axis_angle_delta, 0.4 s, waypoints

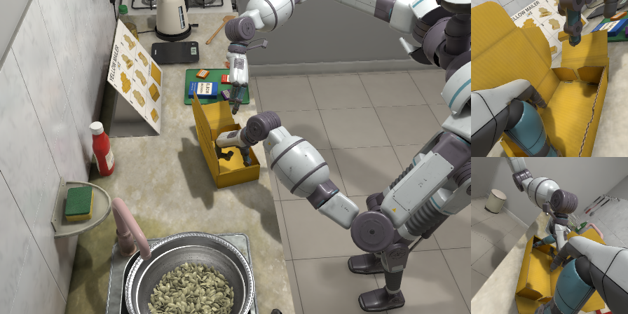R 715 -177 1060, 18 9 -98, 8 99 10, 56, tips 21 6 153, 21 110 155, 8 54 93. L 744 9 942, 0 -1 -100, -91 42 0, 79, tips 21 10 153, 21 -124 154, 9 -54 93. Base. Camera 842 1146 2112, -7 -70 -71, -100 9 1

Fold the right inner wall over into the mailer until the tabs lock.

right position: 0.0 0.0 0.0; gripper: 5.6; thumb: 0.0 0.0 0.0; index: 0.0 0.0 0.0; middle: 0.0 0.0 0.0
left position: 0.0 0.0 -2.6; rotation: -0.17 -0.27 -0.95 0.3; gripper: 7.8; thumb: 0.0 0.0 0.0; index: 0.0 -0.1 0.0; middle: -0.1 0.0 0.1
